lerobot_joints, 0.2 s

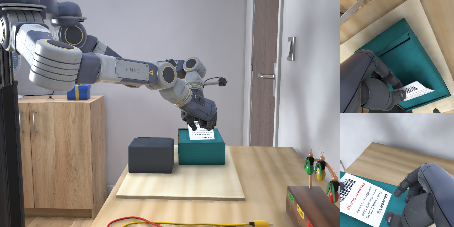R joints 51 74 -100 94 63 -31 61, 559 -88 118, 1 58 -82, 100 3 3, 17, tips 15 24 124, 15 69 125, 6 44 74, -10 40 66, -22 39 59. L joints 33 61 -73 69 91 -76 125, 556 36 109, 8 -96 -26, 12 -25 96, 0, tips 15 -39 125, 17 -51 125, 6 -44 69, -10 -41 61, -22 -40 55. Torso joints 572. Base. Camera 524 -1268 347, -5 99 -16, 100 5 0
{"right_j1.pos": 51.3, "right_j2.pos": 74.3, "right_j3.pos": -99.8, "right_j4.pos": 94.0, "right_j5.pos": 63.1, "right_j6.pos": -31.4, "right_j7.pos": 61.2, "right_grip.pos": 18, "right_thumb_x.pos": 14.7, "right_thumb_y.pos": 24.2, "right_thumb_z.pos": 124.3, "right_index_x.pos": 15.0, "right_index_y.pos": 69.2, "right_index_z.pos": 125.2, "right_middle_x.pos": 6.5, "right_middle_y.pos": 43.9, "right_middle_z.pos": 74.4, "right_ring_x.pos": -9.7, "right_ring_y.pos": 40.1, "right_ring_z.pos": 65.8, "right_little_x.pos": -21.6, "right_little_y.pos": 39.2, "right_little_z.pos": 59.5, "left_j1.pos": 33.5, "left_j2.pos": 61.4, "left_j3.pos": -73.0, "left_j4.pos": 69.3, "left_j5.pos": 91.0, "left_j6.pos": -75.8, "left_j7.pos": 125.0, "left_grip.pos": 0, "left_thumb_x.pos": 14.6, "left_thumb_y.pos": -39.4, "left_thumb_z.pos": 124.8, "left_index_x.pos": 16.7, "left_index_y.pos": -50.6, "left_index_z.pos": 125.3, "left_middle_x.pos": 6.3, "left_middle_y.pos": -43.8, "left_middle_z.pos": 68.5, "left_ring_x.pos": -9.8, "left_ring_y.pos": -41.1, "left_ring_z.pos": 61.1, "left_little_x.pos": -21.7, "left_little_y.pos": -40.1, "left_little_z.pos": 55.5, "t1.pos": 571.9, "forward.pos": 0.0, "left.pos": 0.0, "turn_left.pos": 0.0}

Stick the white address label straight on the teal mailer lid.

{"right_j1.pos": 48.0, "right_j2.pos": 72.0, "right_j3.pos": -99.9, "right_j4.pos": 93.2, "right_j5.pos": 56.6, "right_j6.pos": -31.9, "right_j7.pos": 66.6, "right_grip.pos": 18, "right_thumb_x.pos": 14.8, "right_thumb_y.pos": 24.1, "right_thumb_z.pos": 124.3, "right_index_x.pos": 14.7, "right_index_y.pos": 68.9, "right_index_z.pos": 125.2, "right_middle_x.pos": 6.4, "right_middle_y.pos": 43.9, "right_middle_z.pos": 74.3, "right_ring_x.pos": -9.8, "right_ring_y.pos": 40.2, "right_ring_z.pos": 65.8, "right_little_x.pos": -21.2, "right_little_y.pos": 38.5, "right_little_z.pos": 59.5, "left_j1.pos": 31.4, "left_j2.pos": 64.8, "left_j3.pos": -75.4, "left_j4.pos": 70.1, "left_j5.pos": 87.2, "left_j6.pos": -77.4, "left_j7.pos": 130.9, "left_grip.pos": 0, "left_thumb_x.pos": 15.9, "left_thumb_y.pos": -45.9, "left_thumb_z.pos": 122.8, "left_index_x.pos": 17.8, "left_index_y.pos": -46.8, "left_index_z.pos": 123.7, "left_middle_x.pos": 6.3, "left_middle_y.pos": -43.8, "left_middle_z.pos": 68.4, "left_ring_x.pos": -9.9, "left_ring_y.pos": -41.3, "left_ring_z.pos": 61.5, "left_little_x.pos": -21.4, "left_little_y.pos": -40.1, "left_little_z.pos": 55.4, "t1.pos": 572.7, "forward.pos": 0.0, "left.pos": -0.1, "turn_left.pos": 0.0}
